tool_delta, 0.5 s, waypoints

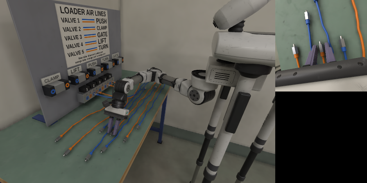R -113 486 544, -20 87 -45, -91 1 41, 22. Base. Camera 503, 1 44 90, 100 -2 0

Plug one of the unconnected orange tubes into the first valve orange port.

R490500497500500500500 B500500500
